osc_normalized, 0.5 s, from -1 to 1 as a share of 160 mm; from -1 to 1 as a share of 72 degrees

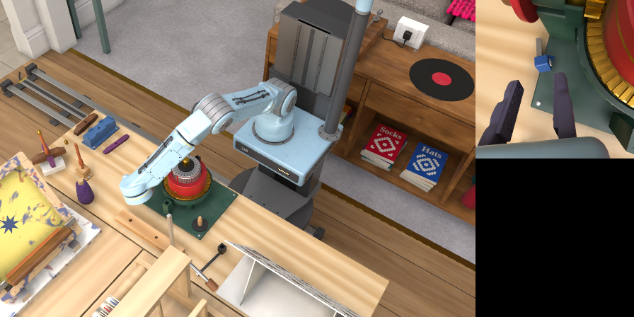R 574 -166 76, -60 -32 -74, -45 89 -3, 36. Base. Camera 1236 607 1423, -53 -35 -77, -59 81 4

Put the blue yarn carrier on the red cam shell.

[-0.015, -0.028, -0.077, 0.005, 0.012, 0.007, 0.00, 0.000, 0.000, 0.000]
